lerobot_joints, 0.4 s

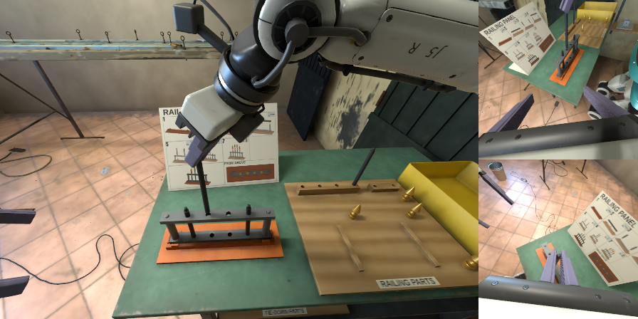R joints 110 22 -81 108 -86 70 -146, 430 78 314, 31 48 -82, 83 -55 0, 11. L joints 99 123 -85 130 126 -71 -47, 303 351 231, 42 -56 -71, -80 -61 0, 128. Torso joints 345. Base. Camera 156 -1 526, 78 -1 -63, -1 -100 0
{"right_j1.pos": 109.6, "right_j2.pos": 22.1, "right_j3.pos": -81.2, "right_j4.pos": 108.0, "right_j5.pos": -86.4, "right_j6.pos": 70.0, "right_j7.pos": -145.6, "right_grip.pos": 9, "left_j1.pos": 99.2, "left_j2.pos": 122.8, "left_j3.pos": -85.2, "left_j4.pos": 129.7, "left_j5.pos": 126.2, "left_j6.pos": -71.2, "left_j7.pos": -47.3, "left_grip.pos": 100, "t1.pos": 345.4, "forward.pos": 0.0, "left.pos": 0.0, "turn_left.pos": 0.0}

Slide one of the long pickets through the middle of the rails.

{"right_j1.pos": 109.1, "right_j2.pos": 22.2, "right_j3.pos": -81.7, "right_j4.pos": 108.7, "right_j5.pos": -87.3, "right_j6.pos": 69.5, "right_j7.pos": -145.1, "right_grip.pos": 0, "left_j1.pos": 99.2, "left_j2.pos": 122.8, "left_j3.pos": -85.2, "left_j4.pos": 129.8, "left_j5.pos": 126.3, "left_j6.pos": -71.2, "left_j7.pos": -47.3, "left_grip.pos": 100, "t1.pos": 345.4, "forward.pos": 0.0, "left.pos": 0.0, "turn_left.pos": 0.0}
